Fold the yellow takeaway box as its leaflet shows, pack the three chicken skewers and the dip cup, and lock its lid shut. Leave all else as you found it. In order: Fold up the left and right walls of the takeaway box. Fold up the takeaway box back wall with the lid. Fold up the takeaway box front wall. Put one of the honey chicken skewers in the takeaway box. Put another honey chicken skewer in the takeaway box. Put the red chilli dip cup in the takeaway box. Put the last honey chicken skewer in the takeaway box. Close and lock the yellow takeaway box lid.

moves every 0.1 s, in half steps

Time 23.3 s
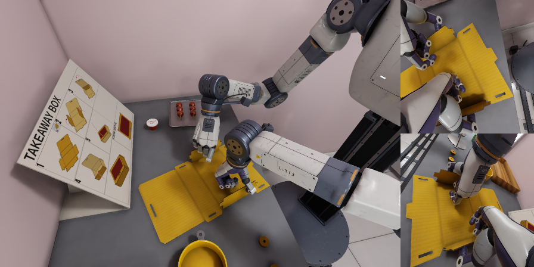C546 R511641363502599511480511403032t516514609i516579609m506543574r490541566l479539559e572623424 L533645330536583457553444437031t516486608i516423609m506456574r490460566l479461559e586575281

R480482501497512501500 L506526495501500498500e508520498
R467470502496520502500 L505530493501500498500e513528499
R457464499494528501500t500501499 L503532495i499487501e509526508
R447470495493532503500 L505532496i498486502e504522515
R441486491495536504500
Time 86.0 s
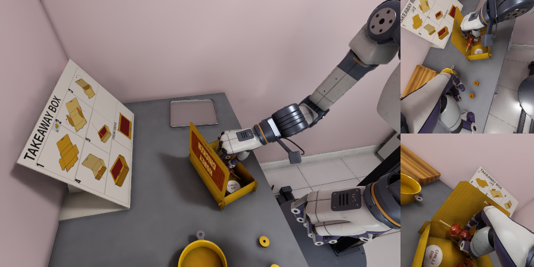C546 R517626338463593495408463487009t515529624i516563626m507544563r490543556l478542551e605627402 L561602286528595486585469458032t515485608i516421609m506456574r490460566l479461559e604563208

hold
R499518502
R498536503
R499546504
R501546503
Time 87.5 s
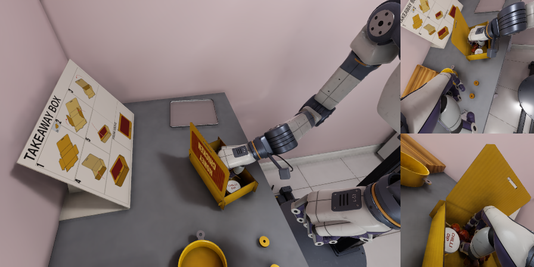C546 R516644339463593494408463487014t515527624i515569625m507544566r490543558l478541553e612628404 L561602286528595486586469458032t515485608i515421609m506456574r490460566l479461559e604563208

Rt499492501i500501500m500498507r500498507l501498505
Rm499500506l500499503
Rt499492501m499501504r500500503
Rm500501503r500500502l500500502
Rt499492501m500501502r500500502
hold
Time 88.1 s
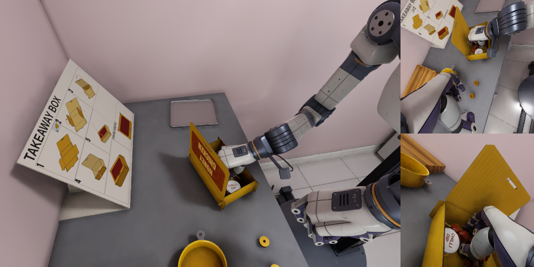C546 R516643339463593494408463487017t515525624i515570626m506543574r490541564l478540558e612628404 L561602286528595486586469458032t515485608i515421609m506456574r490460566l479461559e604563208

R502500501r500499501l500500501
R502478501t500492501r500499501
R500452500t500493501l501500501e480498501
R497424501t500501500e468496497
R498412503501498498500t500508500i500494500e458494493
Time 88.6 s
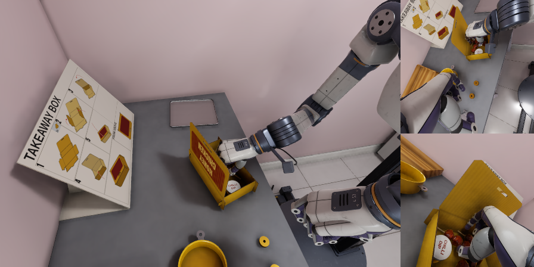C546 R516635339463593494408463487024t515518625i515570626m506544574r490540566l479540559e609628404 L561602286528595486585469458032t515485608i516421609m506456574r490460566l479461559e604563208

R493408510504492491500t500515500e437488496
R486410517507484483500t500513500i500494500
R479414524507476476500t500506500i500494500
R476420527508474474500t500502499i500496499
R478424529509474472500t501507498i501491498m500500499r500501499l500500499
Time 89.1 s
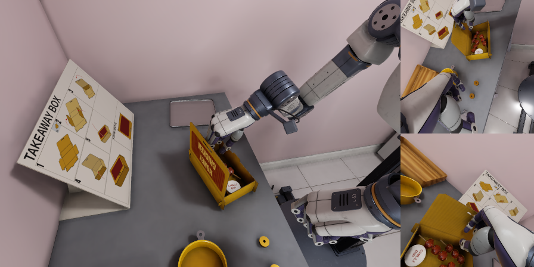C546 R513612344478597495407478471006t515532625i515561626m506544574r490540566l479540559e588621404 L561602286528595486586469458032t515485608i516421609m506456574r490460566l479461559e604563208

R479424527509474472500t500505500i500495500m500499500r500501500l500499501
R469426520508474474500i500497501m500500501
R459432511507476476500t500502501i500498501m500500501r500500501
R453456494504484483500t500505500i501495500
R455478484t500506500i501494500
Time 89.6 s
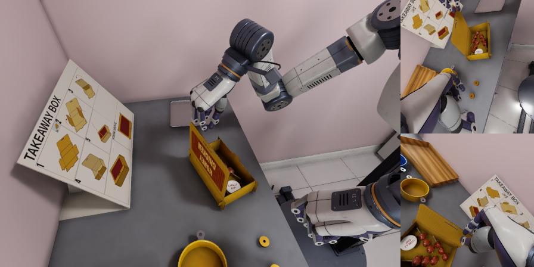C546 R506596348499600500412499452000t515537625i516556626m506543575r490541566l479539560e565607400 L561602286528595486586469458032t515485608i515421609m506456574r490460566l479461559e604563208

R471496485t500503499i500497499
Rt500508497i501491497m500500498r500500499l500501499
Rt500507498i501493498m500500497r500500497l501500497
Rt500505499i500499500m500500497
Rl500500499
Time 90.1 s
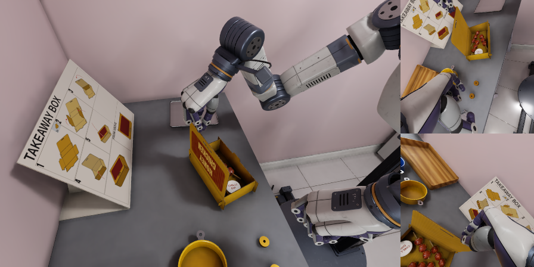C546 R501595346500600500413500451000t515540625i517551625m506544572r490540564l479539558e562605398 L561602286528595486586469458032t515485608i515421609m506456574r490460566l479461559e604563208

Rt501507498i501497499
Ri501495498m500500499r500500499l500501499
Rm500500498r500501498
Rt500503499i500499500m500500499r500500499
Rt500502499i500502500m500500502r500500501l500500501
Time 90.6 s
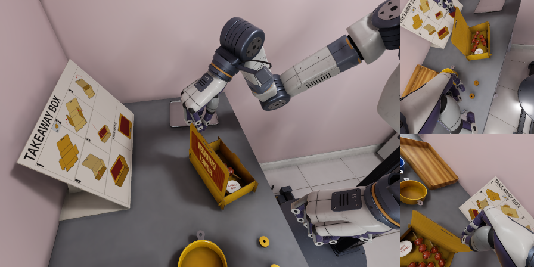C546 R501595346500600500413500451000t514539625i517550625m506544570r490541562l479540556e563605398 L561602286528595486586469458032t515485608i516421609m506456574r490460566l479461559e604563208

Rm500500503r500500503l500499502
Rt501506498i501498499m500500502r500500502l500500501
Rt500504499i500499500
Ri500501500
Rl500500501
Rt501506498i501497499m500500499r500500499l501500500
Rt501503499i500501500
Rm500500501r499500500
Rr500500501l500500501
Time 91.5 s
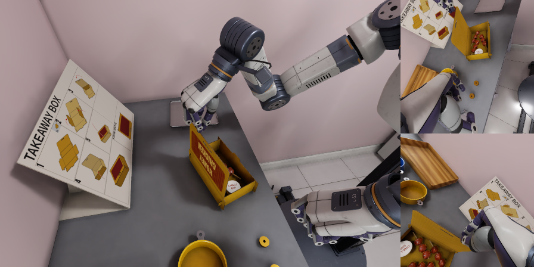C546 R501595346500600500413500451000t514539625i518550625m506543573r490540564l479540558e563605398 L561602286528595486586469458032t515485608i516421609m506456574r490460566l479461559e604563208

Rr500500501
hold
hold
hold
hold
hold
hold
hold
hold
Rt500503499
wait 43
Ri500502500
hold
hold
hold
hold
hold
hold
hold
hold
hold
R500508500
R500518500
R500524500
R500522500
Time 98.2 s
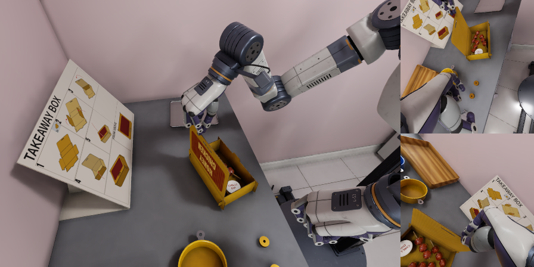C546 R501597346500600500413500451000t514539625i518550625m506544573r490541565l479540559e564606399 L561602286528595486586469458032t515485608i515421609m506456574r490460566l479461559e604563208

R500518500
R500514500
R503510502t501509497i501495497m500500498r500500499l500500499
R511510505t501510497m500500497r500500497l500500498
R519512511m500500497
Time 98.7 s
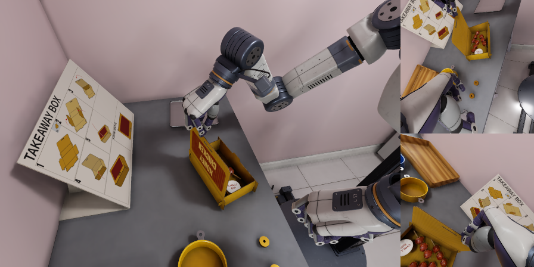C546 R502600346499600500413499451000t514540624i518547624m506544571r490541564l479540558e566608400 L561602286528595486586469458032t515485608i516421609m506456574r490460566l479461559e604563208

R528514516i500495498m500500497r500500497l500500498
R537518520t502511497r500501498
R545524523t502511497i500496498
R547530527i500496498l501501499
R547536527t503512497
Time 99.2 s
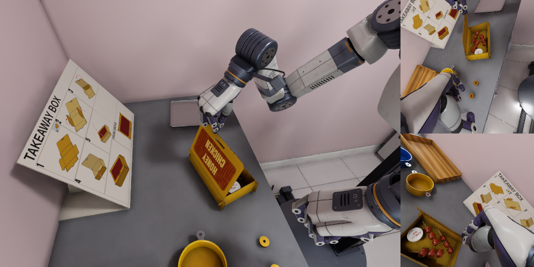C546 R512602352499600500413499451000t513538625i518546624m506544569r490541561l479540556e573612406 L561602286528595486586469458032t515485608i515421609m506456574r490460566l479461559e604563208

R545544526t503513497i501496498
R543548525
R540552523
R535550519
R530552516t504514496
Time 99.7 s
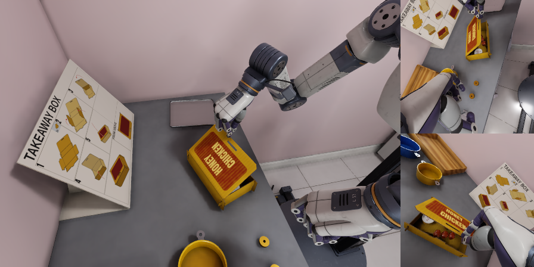C546 R523614358500600500413500451000t511538625i518546624m506544569r490541561l479541555e588619414 L561602286528595486586469458032t515485608i516421609m506456574r490460566l479461559e604563208

R525552513
R518550510
R513544506i500495498
R508540506
R505536503
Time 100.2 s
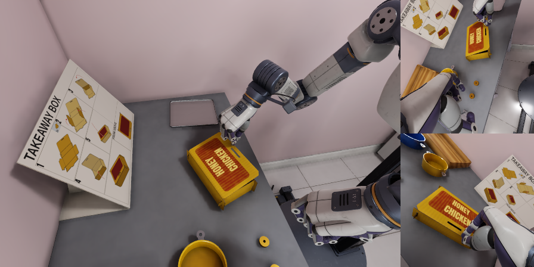C546 R527626360500600500413500451000t511539625i517546624m506544569r490541561l479541555e600621419 L561602286528595486586469458032t515485608i515421609m506456574r490460566l479461559e604563208

R503532502t504505499i499505502m500500502r500499502l500499501
R502526501m500500503r500499503l500499502
R500520500m500500504r500499504l500499503
R500512500i500501500m500500503
Rm500500502l500500502
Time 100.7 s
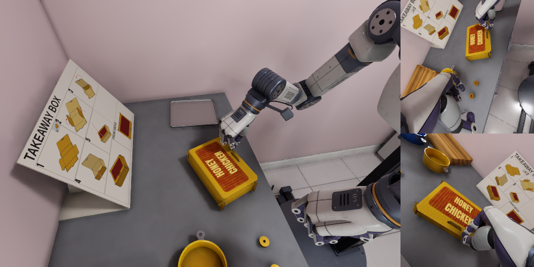C546 R528631361500600500413499451000t512539625i517549625m506543573r491540565l479539558e604622420 L561602286528595486586469458032t515485608i516421609m506456574r490460566l479461559e604563208

Rr500500501
Rm500500501
hold
R501504498t503504499
R501486498t503497500i499510502
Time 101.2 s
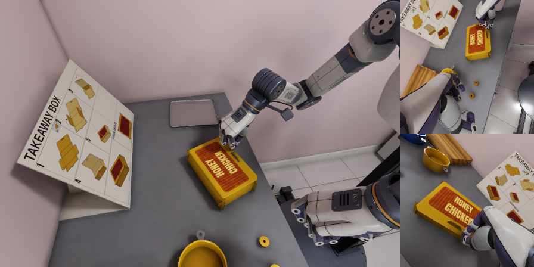C546 R528631361500600500413500451000t512539625i517548625m506543574r491540565l479539559e604622420 L561602286528595486586469458032t515485608i515421609m506456574r490460566l479461559e604563208

R500464500t503482500i498521503
R498442511t503474500i498530502
R499432526t501474499i499530499
R496426551t500485498i499519497
R493426570t500494499
